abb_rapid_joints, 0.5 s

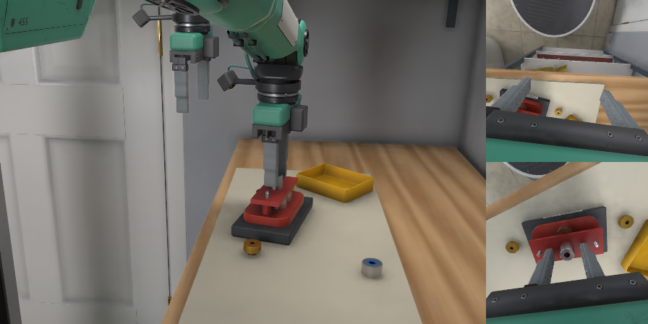R joints 80 13 -107 98 -103 73 -84, 489 33 93, 0 0 -100, 11 99 0, 42. L joints 112 29 -136 144 73 -55 112, 313 151 181, 0 0 -100, 0 100 0, 110. Torso joints 727. Camera 621 -777 382, -21 93 -31, 97 23 1
T_ROB_R: MoveAbsJ [80.4,12.8,-106.9,98.5,-102.9,72.6,-84.5], vmax, fine, tool0;
T_ROB_R: g_MoveTo 41.7;
T_ROB_L: MoveAbsJ [112.4,29.2,-135.5,144.2,73.2,-54.6,112.4], vmax, fine, tool0;
T_ROB_L: g_MoveTo 110.0;
Set_torso [727.5];

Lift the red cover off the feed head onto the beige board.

T_ROB_R: MoveAbsJ [79.7,12.6,-107.4,97.9,-103.6,72.0,-84.5], vmax, fine, tool0;
